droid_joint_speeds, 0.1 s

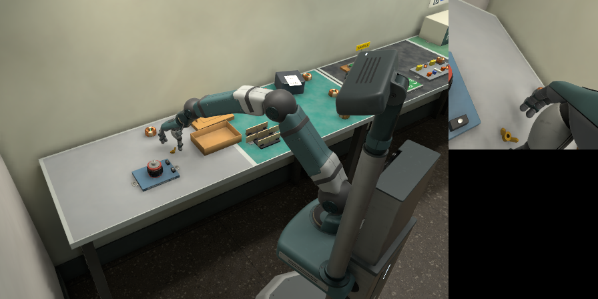R joints -9 36 83 24 0, 721 121 868, 0 0 -100, 99 16 0, 69, tips 15 5 124, 21 89 125, 4 88 126. Torso joints 476. Base. Camera -267 864 1868, 52 -56 -64, -73 -69 0

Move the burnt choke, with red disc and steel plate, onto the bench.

[-0.13, -0.22, -0.15, 0.36, 0.00, 0.26, 0.000, 0.000, 0.000, 0.000, 0.000, 0.000, 0.000, 0.000, 0.000, -0.001, 0.000, 0.000, 0.00]
